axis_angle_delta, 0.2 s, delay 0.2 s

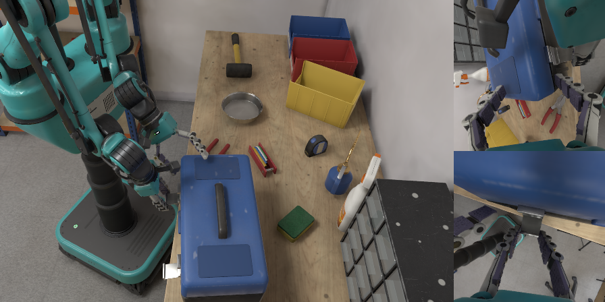R 499 -211 109, 12 27 -96, 51 -84 -17, 40. L 536 -123 194, 66 0 -75, -68 -41 -60, 104. Camera 909 -703 1046, -27 60 -76, 89 45 4

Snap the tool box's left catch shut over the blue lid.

right position: -0.1 0.0 0.0; rotation: 0.95 0.27 0.13 0.2; gripper: 3.2
left position: -1.8 -0.6 4.9; rotation: -0.52 0.85 0.00 13.4; gripper: 3.3
